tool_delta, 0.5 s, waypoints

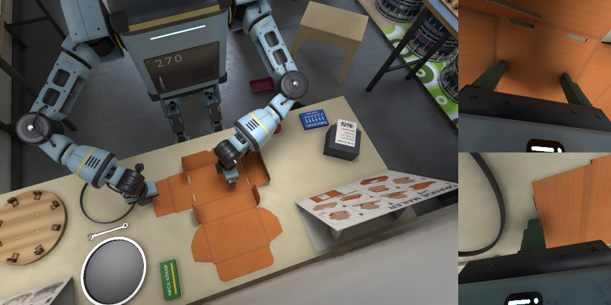R -320 1021 257, 1 100 -1, 95 0 31, 0. L -13 1018 360, 0 100 0, 30 0 -95, 100. Base. Camera 1873, -1 91 41, 100 1 0

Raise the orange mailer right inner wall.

R499508494499501500500 L501500515499500500499 B500500500
